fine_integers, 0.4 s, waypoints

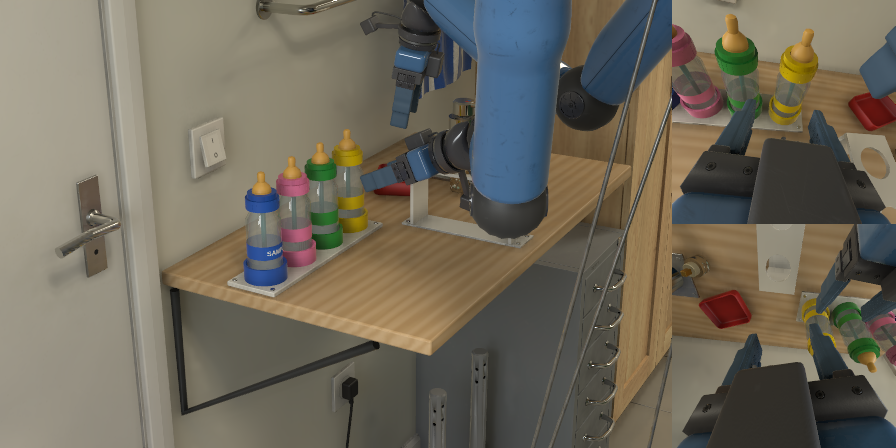R 612 -138 202, 22 2 -98, -52 85 -10, 62. L 576 -52 119, 88 18 -44, 20 -98 0, 68. Base. Camera -681 1159 731, 70 -61 -37, -67 -75 -2
61232,-13774,20202,-8145,28092,-666,6202,57643,-5169,11876,-25660,-2623,-15934,6833,0,0,0

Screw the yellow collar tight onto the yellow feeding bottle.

59519,-18487,20887,-8053,26511,-1175,6203,53116,-1399,17062,-27313,-2848,-13348,6833,25,39,-6
